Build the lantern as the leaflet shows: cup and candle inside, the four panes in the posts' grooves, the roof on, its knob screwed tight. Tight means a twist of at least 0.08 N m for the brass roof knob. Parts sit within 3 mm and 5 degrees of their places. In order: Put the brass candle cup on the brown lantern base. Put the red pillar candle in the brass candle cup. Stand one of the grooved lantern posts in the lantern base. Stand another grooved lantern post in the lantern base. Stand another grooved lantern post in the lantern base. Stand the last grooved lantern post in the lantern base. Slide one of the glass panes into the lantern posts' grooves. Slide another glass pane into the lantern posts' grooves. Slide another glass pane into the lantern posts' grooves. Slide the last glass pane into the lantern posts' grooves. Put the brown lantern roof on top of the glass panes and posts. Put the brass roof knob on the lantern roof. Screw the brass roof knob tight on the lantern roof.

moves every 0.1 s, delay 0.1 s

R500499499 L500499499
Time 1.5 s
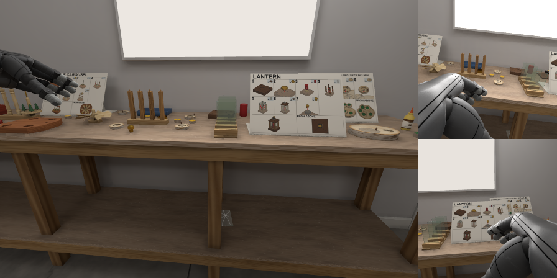C520 R591500322445562556546467582081t513490603i518589604m503589605r489590602l476588586e628540237 L438508342569564535531517407080t513510603i518411604m503411605r489410602l476412586e386530252 E518520

hold
R500496499e500497500 L500496499e500497500
R500493499e500493500 L500492498e500493500
R500488498e500489500 L500488498e500489500
R500485498e500485500 L500485498e500485500
R500481498e500482500 L500481499e500481500
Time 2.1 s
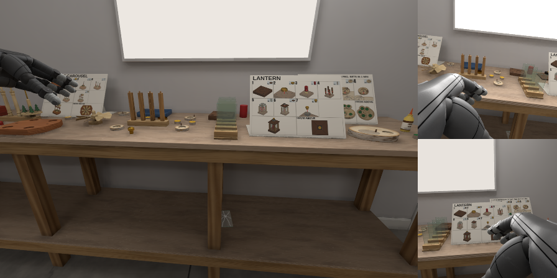C520 R591500322445562556546467582081t513490603i518589604m503589605r489590602l476588586e628541237 L438507342569564535531517407080t513510603i518411604m503411605r489410602l476412586e386531252 E518520

R500477499e500478500 L500477499e500478500
R500474499e499475501 L500474499e501475501
R500470499e498473503 L500471499e502473501
R500473499e499475502 L500473499e501474501
R500474499e500476501 L500473499e500475500
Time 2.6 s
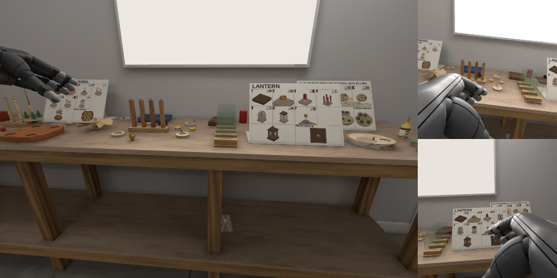C520 R591498322445562556546467582081t513490603i518589604m503589605r489590602l476588586e627539237 L438506342569564535531517407080t513510603i518411604m503411605r489410602l476412586e386529253 E518520

R500475499e500475500 L500474499e500475500
R500474498e500475500 L500474499e500475500
R500474498e500475500 L500475499e500475500
R500474498e500475500 L500474498e500475500
R500474499e500475501 L500474498e500475500
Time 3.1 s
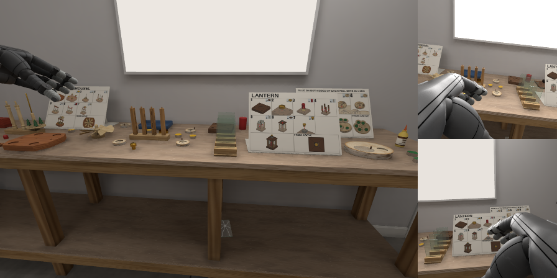C520 R591498322445562556546467582081t513490603i518589604m503589605r489590602l476588586e627539237 L438506342569564535531517407080t513510603i518411604m503411605r489410602l476412586e386529252 E518520

R500475499e500476500 L500475498e500476500
R500477499e500477500 L500476499e500476500
R500477499e500477500 L500477499e500477500
R500477499e500477500 L500476499e500477501
R500476498e500477500 L500476499e500477501
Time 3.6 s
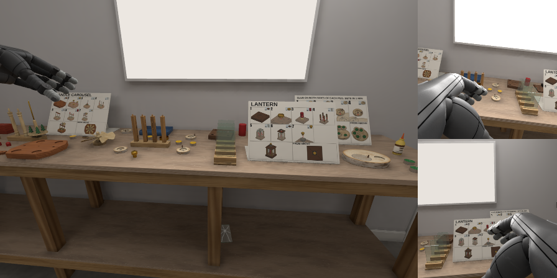C520 R591498322445562556546467582081t513490603i518589604m503589605r489590602l476588586e627539237 L438506342569564535531517407080t513510603i518411604m503411605r489410602l476412586e386529252 E518520

R500476498e500477500 L500476499e500477500
R500476498e500477501 L500476499e500476500
R500476499e500476500 L500476498e500476500
R500476499e500476500 L500475498e500476500
R500475499e500476500 L500475498e500476500
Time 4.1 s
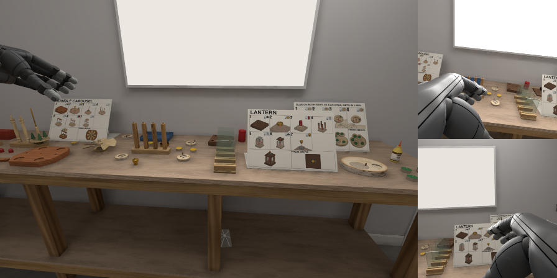C520 R591498322445562556546467582081t513490603i518589604m503589605r489590602l476588586e627539237 L438506342569564535531517407080t513510603i518411604m503411605r489410602l476412586e386529252 E518520

R500475498e500476501 L500475499e500476500
R500475498e500476500 L500476499e500476500
R500476499e500476500 L500476499e500476500
R500476499e500476500 L500476498e500476500
R500476499e500476500 L500475498e500476500
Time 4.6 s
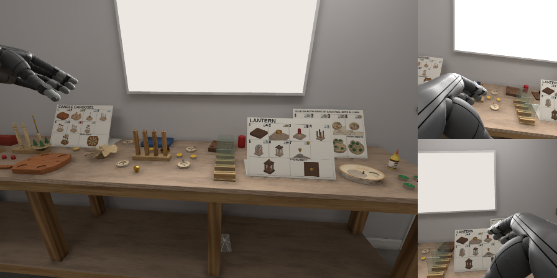C520 R591498322445562556546467582081t513490603i518589604m503589605r489590602l476588586e627540237 L438506342569564535531517407080t513510603i518411604m503411605r489410602l476412586e386530252 E518520

R499476498e500477500 L500476498e500477500
R500476498e500477500 L500476499e500477501
R500476498e500477500 L500477499e500477501
R500475499e500476501 L500475499e500476501
R500476499e500477500 L500476498e500476500
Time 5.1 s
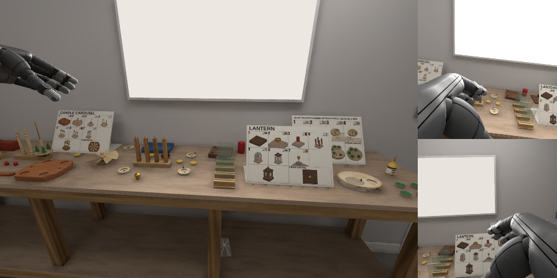C520 R591498322445562556546467582081t513490603i518589604m503589605r489590602l476588586e627539237 L438506342569564535531517407080t513510603i518411604m503411605r489410602l476412586e386529253 E518520

R500475498e500477501 L500475498e500476500
R500476498e500476500 L500475498e500476500
R500475498e500476500 L500475499e500475500
R500476499e500476500 L500476499e500476500
R500477499e500477500 L500477499e500477500
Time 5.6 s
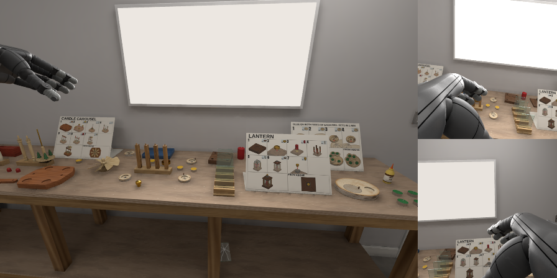C520 R591498322445562556546467582081t513490603i518589604m503589605r489590602l476588586e627540237 L438506342569564535531517407080t513510603i518411604m503411605r489410602l476412586e386530252 E518520

R500477499e500477500 L500476498e500477500
R500476498e500477500 L500476498e500477500
R500476498e500477500 L500476498e500477500
R500477498e500478500 L500477498e500477500
R500477498e500478500 L500477499e500477500
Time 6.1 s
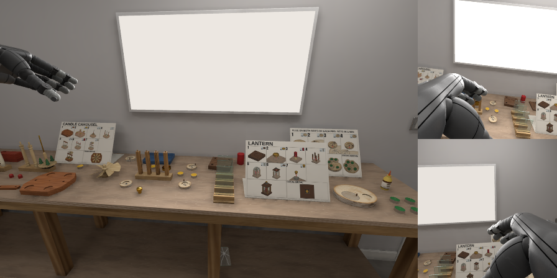C520 R591498322445562556546467582081t513490603i518589604m503589605r489590602l476588586e627540237 L438506342569564535531517407080t513510603i518411604m503411605r489410602l476412586e386530252 E518520

R500477498e500478500 L500477499e500477500
R500479498e501479499 L500479499e499479500
R500482499e502480498 L500482498e498481500
R500486499e502484498 L500486498e498485500
R500490499e501489499 L500490498e499489500
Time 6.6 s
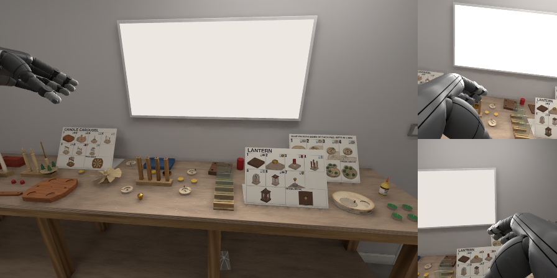C520 R591500322445562556546467582081t513490603i518589604m503589605r489590602l476588586e628540236 L438508342569564535531517407080t513510603i518411604m503411605r489410602l476412586e386531252 E518519

R500494498 L500494498
hold
hold
hold
E500503
E502517
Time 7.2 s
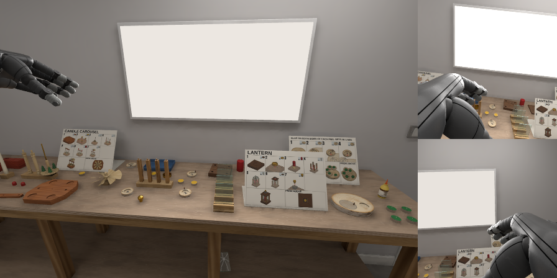C520 R591500322445562556546467582081t513490603i518589604m503589605r489590602l476588586e628540236 L438508342569564535531517407080t513510603i518411604m503411605r489410602l476412586e386530252 E518520

E505537
E507549
E506542
hold
hold
